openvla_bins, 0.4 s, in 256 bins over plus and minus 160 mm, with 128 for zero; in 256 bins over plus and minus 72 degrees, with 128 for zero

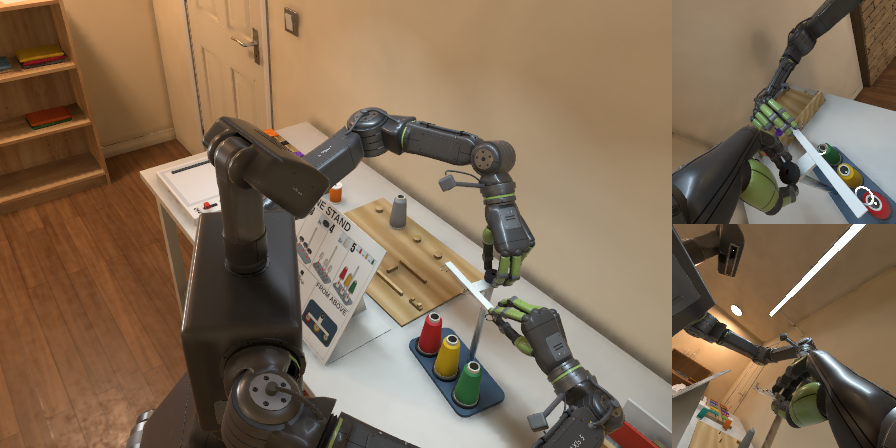R 299 166 1022, -47 -24 85, -14 -93 -34, 4, tips 16 35 125, 25 54 126, 6 54 126, -10 43 56, -22 42 51. L 306 95 1080, -2 80 60, -30 -58 76, 28, tips 14 -24 124, 24 -69 126, 6 -65 126, -10 -43 56, -22 -42 51. Base. Camera 1008, 2 -79 -61

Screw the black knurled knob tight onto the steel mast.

128 128 128 128 128 128 0 128 128 128 128 128 128 128 128 128 128 128 128 128 128 128 128 128 128 128 128 128 100 129 128 128 128 126 128 128 125 128 128 130 133 128 130 133 128 128 128
